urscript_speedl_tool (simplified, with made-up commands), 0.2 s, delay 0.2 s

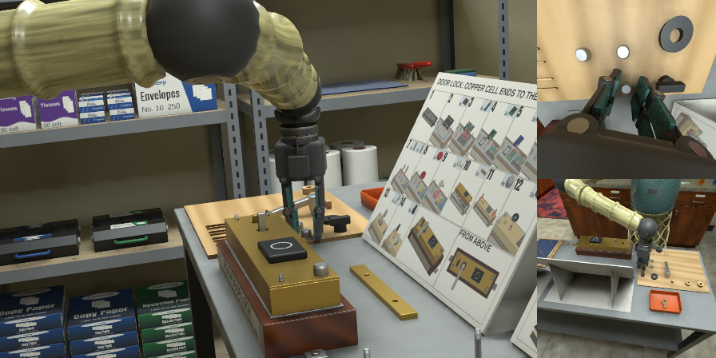R 33 354 1242, 0 100 0, 99 0 -14, 28. Camera 381, -2 21 98, 100 8 0

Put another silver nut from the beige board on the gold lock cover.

speedl(in_tool([-0.001, -0.002, 0.002, 0.00, 0.00, 0.00]), a=5)
rq_move(231)
